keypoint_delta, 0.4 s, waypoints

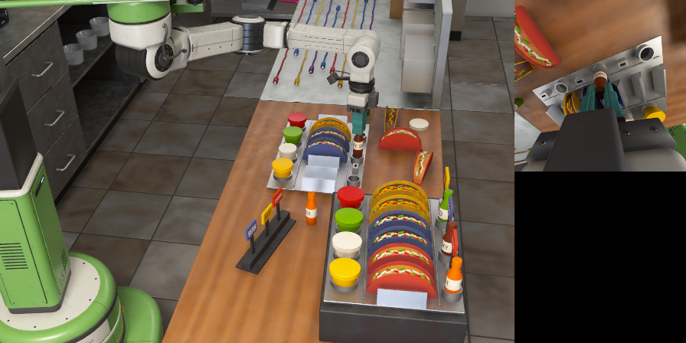R 243 973 1598, 0 100 0, -41 0 -91, 17. Base. Camera 1917, -2 57 82, 100 4 0

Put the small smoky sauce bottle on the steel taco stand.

R500510500497500496501500504 B500500500
